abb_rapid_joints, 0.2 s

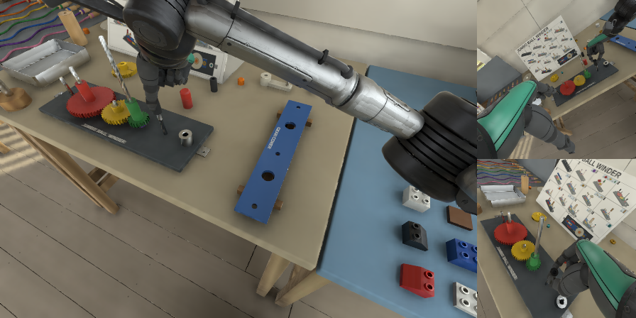R joints 92 8 -66 96 43 -86 79, 553 153 103, -3 33 -94, 100 7 0, 5, tips 15 31 124, 16 59 125, 6 44 64, -10 42 57, -22 41 52. L joints 121 90 -56 93 111 -102 -10, 423 448 305, -4 -9 -100, -90 44 -1, 96, tips 15 12 123, 21 -106 124, 4 -106 125, -13 -107 122, -28 -104 102. Torso joints 115. Base. Head 0 34. Camera 219 0 355, 61 0 -79, 0 -100 0
T_ROB_R: MoveAbsJ [92.0,7.5,-66.2,95.6,43.2,-85.9,78.8], vmax, fine, tool0;
T_ROB_R: g_MoveTo 5.4;
T_ROB_R: Set_thumb [14.8,31.5,123.9];
T_ROB_R: Set_index [15.8,59.2,125.4];
T_ROB_R: Set_middle [6.3,44.5,64.4];
T_ROB_R: Set_ring [-9.8,42.1,57.5];
T_ROB_R: Set_little [-21.9,41.4,52.0];
T_ROB_L: MoveAbsJ [120.6,89.8,-55.5,93.1,110.6,-102.3,-10.3], vmax, fine, tool0;
T_ROB_L: g_MoveTo 96.0;
T_ROB_L: Set_thumb [15.1,12.0,123.1];
T_ROB_L: Set_index [21.1,-105.7,124.2];
T_ROB_L: Set_middle [4.0,-106.2,125.3];
T_ROB_L: Set_ring [-12.5,-106.9,121.6];
T_ROB_L: Set_little [-28.1,-104.4,102.2];
Set_torso [115.0];
Set_base [0.0,0.0,0.0];
Set_head [0.0,34.4];

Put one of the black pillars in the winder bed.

T_ROB_R: MoveAbsJ [91.6,7.6,-66.5,95.7,42.9,-85.6,78.9], vmax, fine, tool0;
T_ROB_R: g_MoveTo 0.0;
T_ROB_R: Set_thumb [15.5,39.0,121.9];
T_ROB_R: Set_index [16.8,52.7,123.3];
T_ROB_R: Set_ring [-9.9,41.5,58.0];
T_ROB_R: Set_little [-21.4,40.6,52.6];
Set_base [0.1,-0.1,0.0];
